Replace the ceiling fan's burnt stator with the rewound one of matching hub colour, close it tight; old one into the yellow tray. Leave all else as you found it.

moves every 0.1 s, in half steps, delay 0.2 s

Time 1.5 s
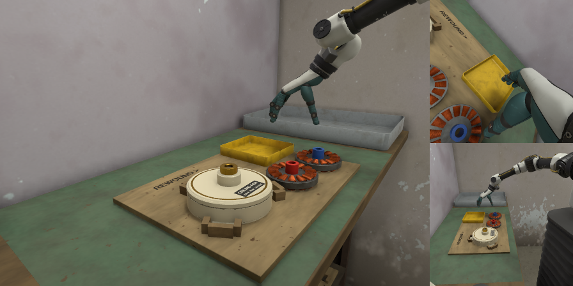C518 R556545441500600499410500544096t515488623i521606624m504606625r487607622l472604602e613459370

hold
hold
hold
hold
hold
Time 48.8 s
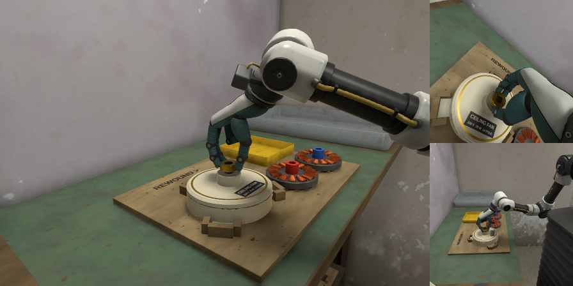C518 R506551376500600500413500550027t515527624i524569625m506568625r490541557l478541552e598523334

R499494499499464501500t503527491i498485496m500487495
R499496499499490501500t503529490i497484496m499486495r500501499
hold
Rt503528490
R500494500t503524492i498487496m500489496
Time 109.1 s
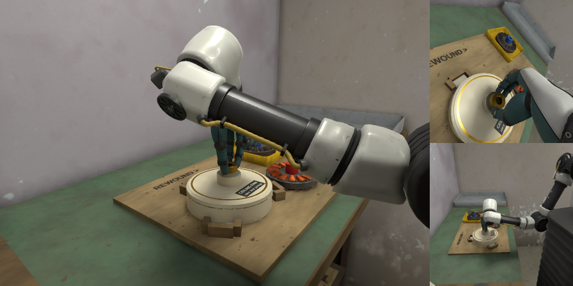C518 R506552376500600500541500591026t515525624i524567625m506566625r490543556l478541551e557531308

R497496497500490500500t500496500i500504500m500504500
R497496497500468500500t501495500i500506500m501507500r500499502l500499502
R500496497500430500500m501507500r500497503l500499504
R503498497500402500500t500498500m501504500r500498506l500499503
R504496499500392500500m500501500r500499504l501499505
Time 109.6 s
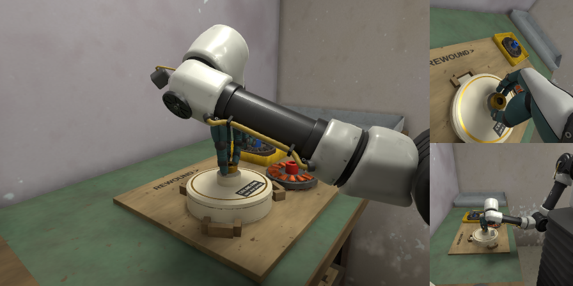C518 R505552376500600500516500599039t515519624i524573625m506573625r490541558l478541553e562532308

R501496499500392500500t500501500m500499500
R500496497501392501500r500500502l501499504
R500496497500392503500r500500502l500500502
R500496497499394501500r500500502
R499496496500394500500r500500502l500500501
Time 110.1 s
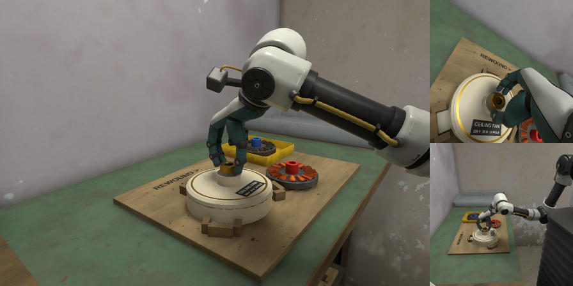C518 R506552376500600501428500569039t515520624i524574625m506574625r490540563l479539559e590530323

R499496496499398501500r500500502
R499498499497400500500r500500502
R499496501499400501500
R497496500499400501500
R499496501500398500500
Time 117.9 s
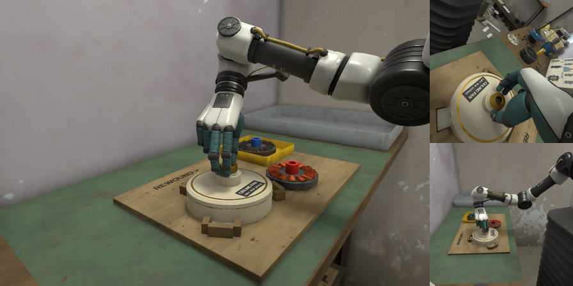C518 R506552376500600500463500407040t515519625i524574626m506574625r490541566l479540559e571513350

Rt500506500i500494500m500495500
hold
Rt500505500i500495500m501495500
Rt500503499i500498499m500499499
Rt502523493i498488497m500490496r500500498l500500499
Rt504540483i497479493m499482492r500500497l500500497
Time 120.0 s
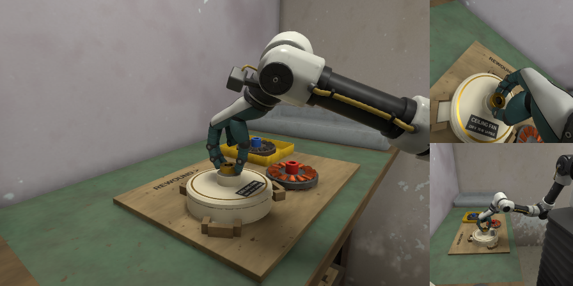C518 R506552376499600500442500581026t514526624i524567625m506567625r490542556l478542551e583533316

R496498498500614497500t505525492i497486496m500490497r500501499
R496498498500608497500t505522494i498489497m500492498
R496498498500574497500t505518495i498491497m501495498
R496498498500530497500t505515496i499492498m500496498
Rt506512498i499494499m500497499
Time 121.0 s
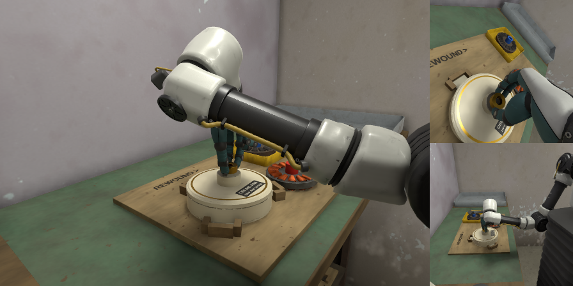C518 R506552376500600501541499591027t514524624i524566625m506566625r490543556l478542551e557531308

R497498497499490499500t500496500i500504500m500504500
R497498497499472499500t501495499i500507499m500507500r500499502l500499501
R500498497499434501500t501496500i500506500r500498503l501498503
R502498496499404501500t501499500m501503500r500498506l501498505
R504496496500394500500i500501500r500499504
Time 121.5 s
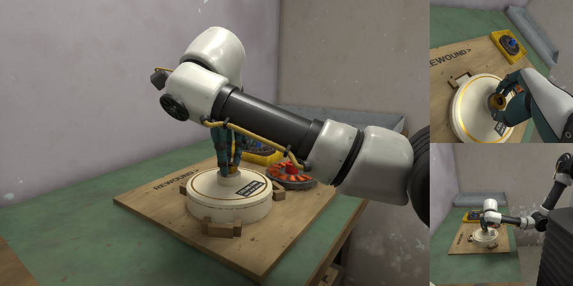C518 R505552376500600500526500597037t514519624i524572625m506572625r490543557l478541552e562532308

R503496497501392499500
R500496497500390500500r500500502l500500502
R499496496500390500500
R499496496499392501500r500500502l500500502
R500498497499396501500r500500502l500500502
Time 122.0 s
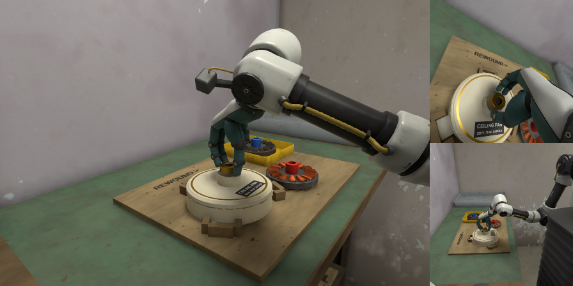C518 R506552376501600500436500577039t514519624i524574625m507573625r490541562l479539557e589530323

R500498497499396501500r500500502
R499498499499398501500
R497496500499400501500r500499501l501500501
R499496501499400501500r500499501
R500496500499400499500
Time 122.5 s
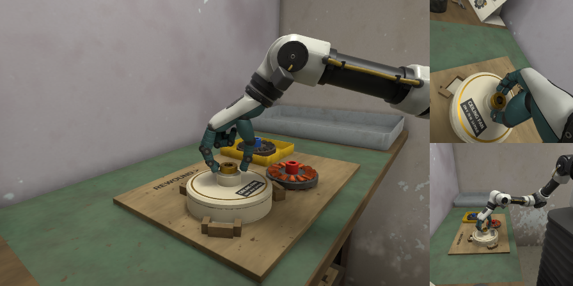C518 R506553376500600501400500494039t514519624i524574625m507573625r490541565l478539559e600514347

R499496499500396500500
R497496497499394501500
R499496499499398499500
R497494497499430499500
R499494496499470499500
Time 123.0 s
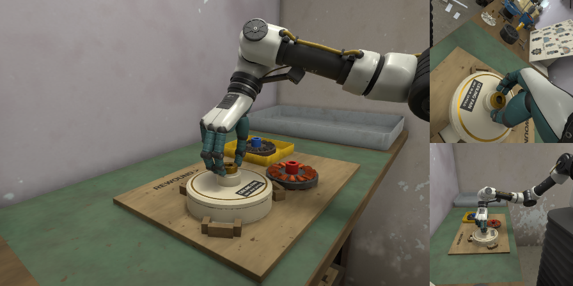C518 R506553376499600500444500417039t514519624i524574625m507573625r490540566l479539560e576513350

hold
hold
hold
hold
Rt501505500i500496500m500496500
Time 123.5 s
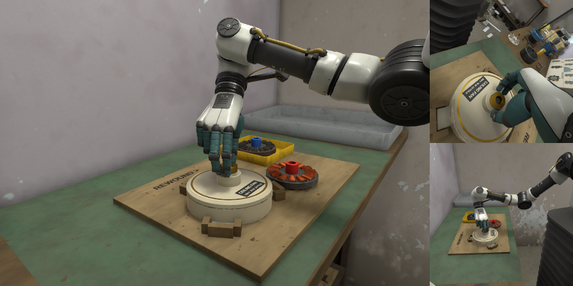C518 R506552376500600500463500407039t514519624i524574625m507573625r490540566l479539560e570513349

hold
Rt500505500i500496500m500496500
Rt500505500i500496500m500496500
Ri500496500m500496500
Rt501517495i499492498m499493498r500500499l500500499
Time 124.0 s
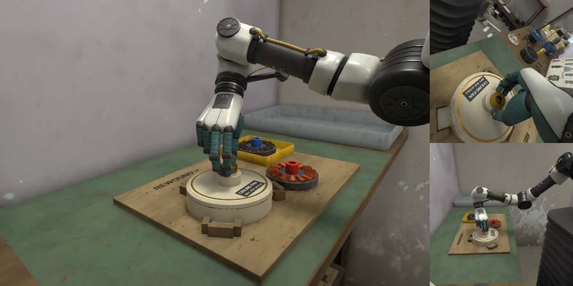C518 R505552376500600500463500407030t515524625i524569625m507569625r490540566l479539560e570513349

Rt504535486i497483495m499485494r500500497l500500497
Rt505543479i497479493m499481491
R500496497500504500500t505539482i497480493m500483492r500500497
R500496497500534500500t505538483i497479493m500482492r500500497l501501498
R502496496501568499500t504534486i497481494m499483493l501501498
R503496497503592500500t503529489i498484496m499486495r500500497l501501498
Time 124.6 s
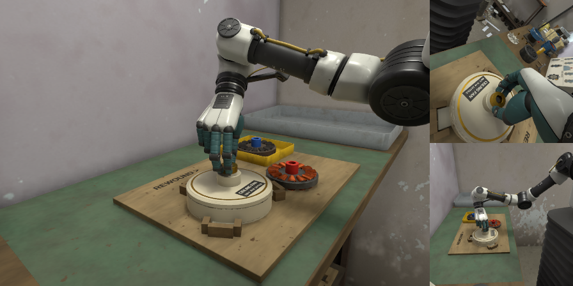C518 R505552377500600500455500411025t515527624i524568625m507567625r490540562l479539556e574513350

R502498496501604501500t502523493i499488497m499489497r500500497l500500498
R500498497499604501500t502517495i499490498m500492498l500500498
R499498496499602501500t502514496i499492498m500494498r500501497l500500498
R499498496500600500500t502511497i499494498m500495498l500501498
R497498497501600499500t502510498i499494499
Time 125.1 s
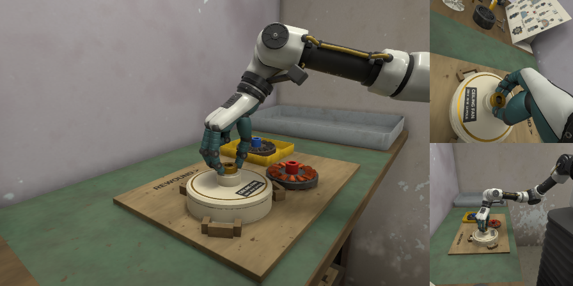C518 R506552376500600499402500479026t514526624i524568625m506568625r490540558l479540553e599513348

R497498497501602499500t503515496i498492498m500493497r499501499
R497498497503602500500t504524493i498489497m500490496r499502500
R499498499501606499500t505528491i498488496m500488496l500501499
R499498499501610499500t505529490i498487496r500501499
R497498500500614497500i498486496m499487495
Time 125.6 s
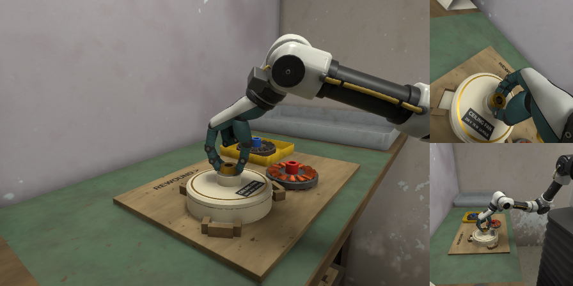C518 R506552376499600499423500564026t513526624i524567625m506567625r490542557l478541552e593528326

R496498498500614497500t505528491m499488496
R496498498500614497500t505527491i498488497
R497498500500614497500t505525492i498489497m500490496
R497498500500602497500t505522493i499490497m500492497
R497496497500562497500t505520495i499492498m500493498r500501500
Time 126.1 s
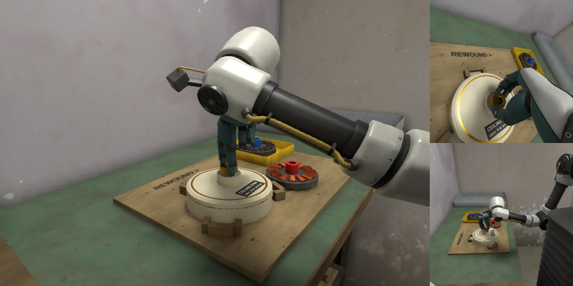C518 R506553376499600500514501599026t514525624i524567625m506566625r490543556l478542551e564533308

R497496497500524497500t505518495i499493498m500494498
Rt505517496
Rt505516496i499494499m500494498
Rt504515496m500495498
Rt502507498i500497499m500497499
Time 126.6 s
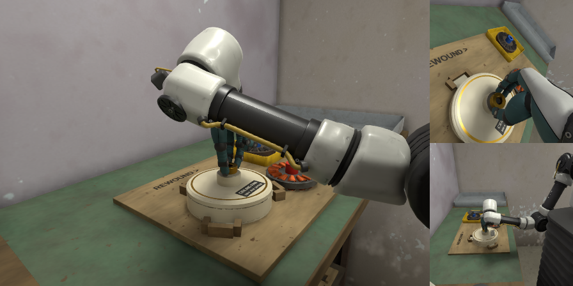C518 R506552376500600500541500591027t514525625i524567625m506566625r490543556l478542551e557531308

R497498500499498499500t499500500i500500499m500501500
R497498500499494499500t500498500i500502500m500502500
R497498497500488500500t500496500i500505500m500505500
R499498496500464500500t501495500i500507501m500507500r500498502l500499502
R500498497499426499500t501496500i500504500m500505500r500499503l500499503
R503496497499402499500t501499500r500498507l501498506
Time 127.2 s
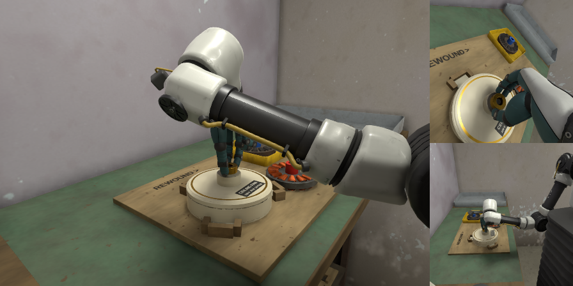C518 R505553376499600500535500594034t514521624i524571625m506570625r490543556l478542551e559532308

R503496497500392500500m501500500r500500505l501499503
R502496496501392501500r500499503
R500496497501392501500r500500502l500500502
R500496497500394500500r500500502
R497498497500394500500r500500502
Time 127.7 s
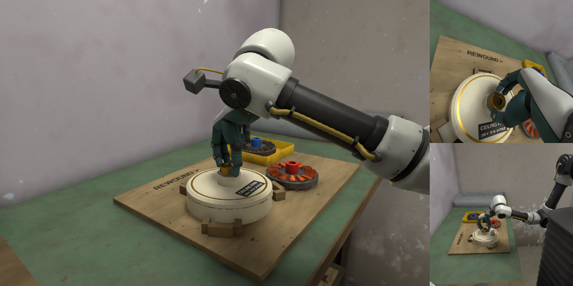C518 R506553376500600500449500586039t514519624i524573625m506574625r490541562l479540556e585532318

R497498497497396500500r500500502l500500502
R500498497497396500500
R501496499499398501500r500499501
R500496500499402501500r500499501l501499501
R499496501499402501500
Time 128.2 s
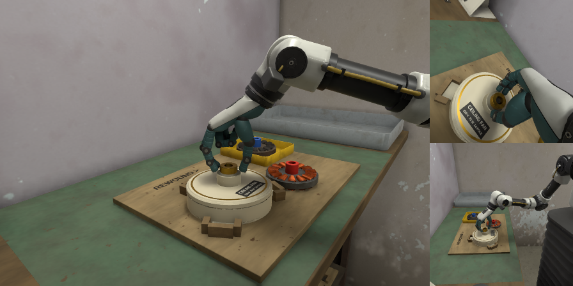C518 R506553376501600501400501508039t514519624i524573625m507574625r490541565l478540559e601515344

R497496500497400500500
R497496500499398499500
R496496498500394500500
R497496497500402500500
R499494496497438500500
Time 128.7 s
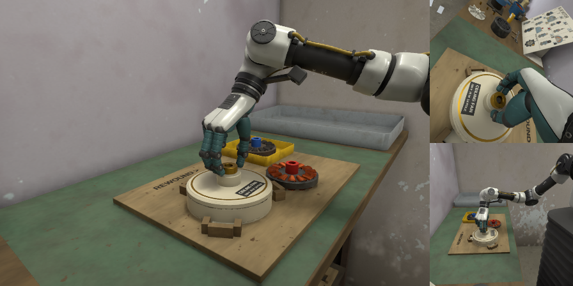C518 R506553376500600501432501427039t515519624i524573625m507574625r490540566l479539560e581513350

R502496496499478499500
hold
hold
R501496499
hold
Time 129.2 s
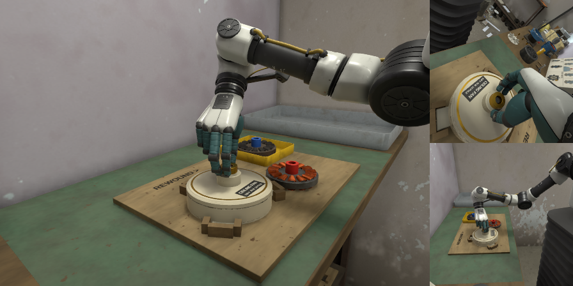C518 R505553376499600500463500407039t514519624i524573625m507574625r490540566l479539560e571513349

Rt501506500i500496500m500496500
hold
Ri500496500m500495500
Rt500504500i500496500m500495500
Rt501511498i499495499m500496499r500500499l500500499
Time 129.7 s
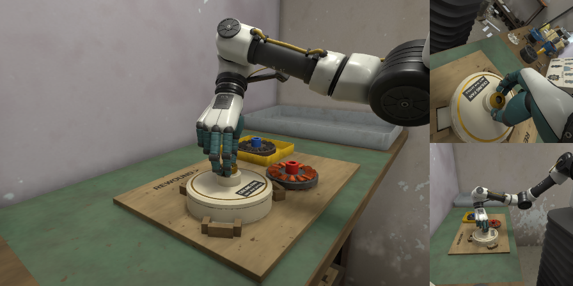C518 R505553376500600500463500407031t515524624i524570625m506570625r490540566l479539560e571513349

Rt503530489i498485496m499487495r500500497l500500498
R501496499500508500500t506546477i497477492m499479490l501500497
R500496497500540500500t505543479i497478492m499481491r500500497
R502496496501574499500t505540481i497477492m499480491r500500497l501501497
R502496496500596500500t504537483i497479493m499482492r500500497
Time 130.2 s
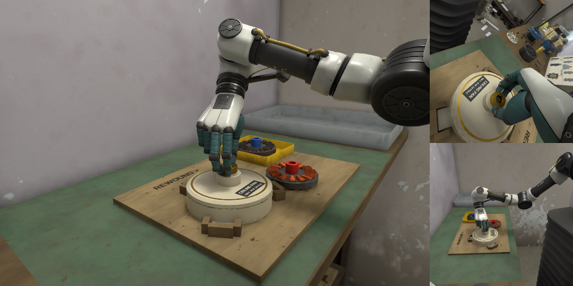C518 R505553377500600500452500412025t515528624i524569625m506567625r490540563l479539557e575513350

R502496496500604500500t503530488i498483495m500485494r500500497l500500498
R499496496501602501500t503522493i498487497m500489497r500500497l500500498
R499496496501600501500t503517495i499490498m500492498l500500498
R499498496501600501500t504514496i499492498m500493498r500501497l500501498
R497498497500602500500t503512497i499493498m500494498l500501498
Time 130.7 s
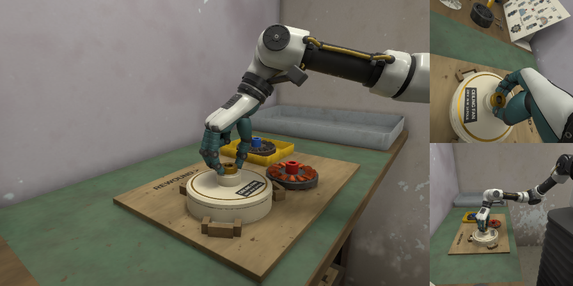C518 R506553376500600500402500481026t514527624i524568625m506568625r491540559l479540553e600513348

R497498497500604500500t504510498i499495499m500496499
R497498497501604499500t504514497i498493499m500494498r499501499l500501499
R497498497501606499500t505522493i498490497m499491496r499502499
R497498497501610499500t505525492i498488497m499489496
R496498498500614497500
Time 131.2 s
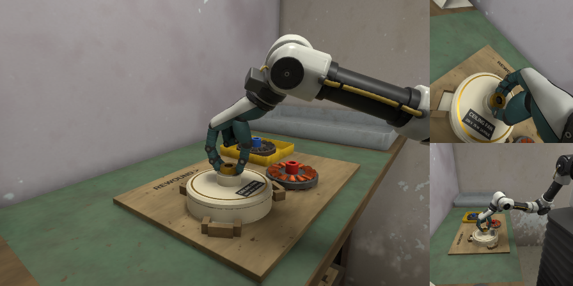C518 R506553376499600500425500567027t514526624i524568626m506567625r490542557l478541551e592529325

R496498498500614497500t504526491i498487496m500489496
R496498498500614497500
R496498498500614497500t504525492
R496496498500598497500
R496496498500556497500t505524493i499489497m500491497
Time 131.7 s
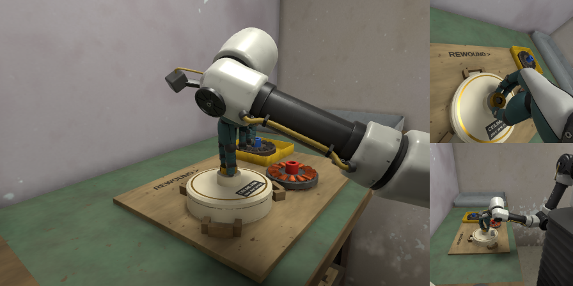C518 R506553376499600500517500599026t514526624i523567625m506566625r490542556l478541551e563532308

Rt506523493i499490497
R499496499499504499500t506522494i499491498m500492497
Rt506520495
Rm500493498
Rt504516496i499493498m500494498
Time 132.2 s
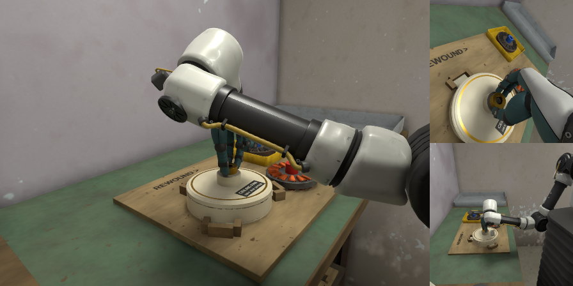C518 R506553376499600500541500591026t514525624i524567625m506566625r490542556l478541551e557531308

R496496498499498499500t502507498i500497499m500498499
R496496498499496499500t500499500i500501500m500501500
R496496498500492500500t500497500i500503500m500503500
R497496497500486500500t500496500i500505500m500505500
R499498496499456499500t501495500i500506500m500507500r500499502l500499502
R500500497499420499500t501497500i500504500m500504500r500498506l500498505
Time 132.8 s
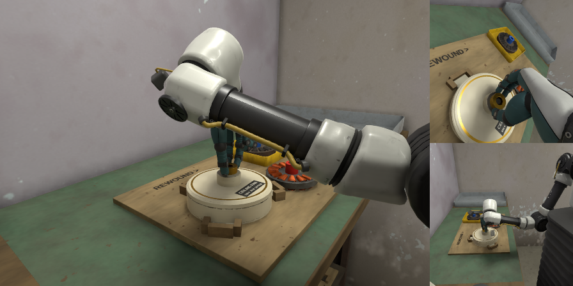C518 R505553376499600500538500593032t514522625i524569625m506569625r490542556l478541551e558531308

R503498497501398499500t501499500
R503496497501392501500
R502496496501392501500r500500502l501500502
R500496497500390500500r500500502
R500496497500394500500r500500502l501500502
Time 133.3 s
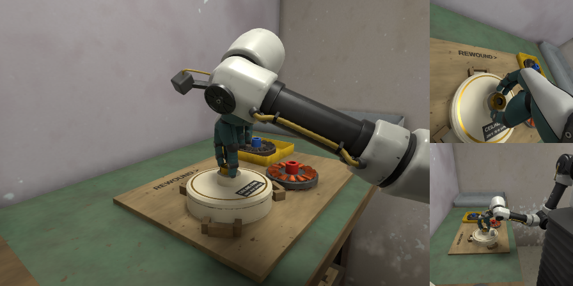C518 R506553376500600500463500593040t515519624i524574625m506574625r490540562l478539556e580533315

R500496497499394501500r500500502
R499498496497398500500r500500502l500500502
R499498499497398500500r500500502
R499498499499400501500
R499496501499400501500
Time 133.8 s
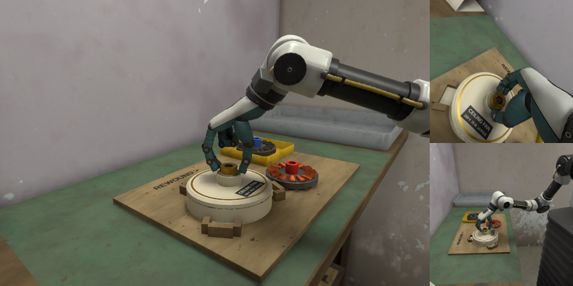C518 R506553376501600500403501523039t515519624i524574625m506574625r490540565l479539559e601518341

R499496501500400500500
R499496501500398500500
R499496499499396501500
R499494499497392500500
R497496497499408499500
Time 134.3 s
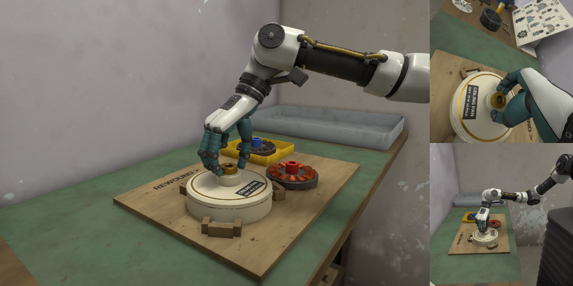C518 R506553376500600501422501438039t515519624i524574625m506574625r490540566l478539559e586513350

R497496497499446499500
R502496496
hold
hold
R501496499
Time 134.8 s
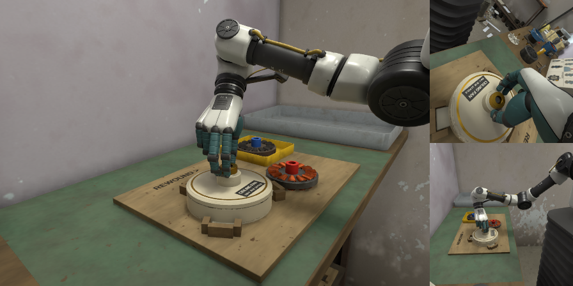C518 R505553376500600499464499407039t515519624i524574625m506574625r490540566l478539559e571513349

hold
R499496499
hold
hold
hold
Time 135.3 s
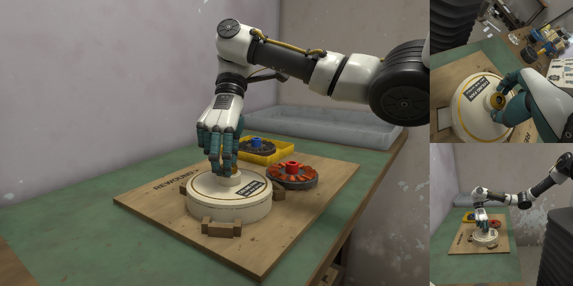C518 R505553376500600499463500407039t515519624i524574625m506574625r490540566l478539559e570513349

Rt500505500i500495500m501496500
hold
Rt500505500i500495500m500496500
Rt500505500i500495500m500496500
Rt501505499i499497500m500498500
Rt502525492i498488497m499489496r500500498l501500498
